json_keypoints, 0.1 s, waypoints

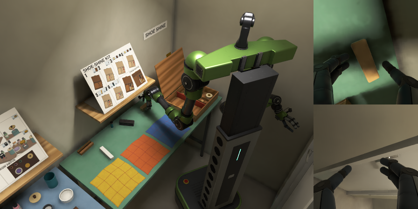R -140 -488 977, -94 -16 -29, -32 27 91, 66, tips 0 -42 145, 12 41 147, -12 41 146. L 586 337 885, 20 11 -97, 98 2 20, 77, tips 0 48 145, 12 -46 146, -12 -46 147. Base. Camera -888 858 2240, 70 -29 -66, -38 -92 0
{"right": {"points": [-26.3, -468.3, 1011.2, -125.8, -499.1, 937.8, -153.4, -476.2, 1015.7], "thumb": [0.0, -41.9, 145.0], "index": [11.5, 41.0, 146.8], "middle": [-11.5, 40.8, 146.2]}, "left": {"points": [562.0, 324.4, 1002.0, 633.6, 338.4, 895.1, 538.8, 336.2, 875.2], "thumb": [0.0, 47.7, 145.4], "index": [11.5, -46.2, 146.2], "middle": [-11.5, -46.3, 146.8]}, "base": [0.0, 0.0, 0.000]}

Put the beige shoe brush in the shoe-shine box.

{"right": {"points": [-26.4, -468.3, 1011.2, -125.9, -499.1, 937.8, -153.5, -476.2, 1015.7], "thumb": [0.0, -42.5, 145.0], "index": [11.5, 40.4, 145.9], "middle": [-11.5, 41.1, 146.2]}, "left": {"points": [580.2, 334.7, 995.6, 632.5, 343.8, 879.1, 543.6, 338.4, 873.0], "thumb": [0.0, 43.2, 145.4], "index": [11.5, -42.7, 146.2], "middle": [-11.5, -43.3, 146.8]}, "base": [-0.4, -0.7, -0.001]}
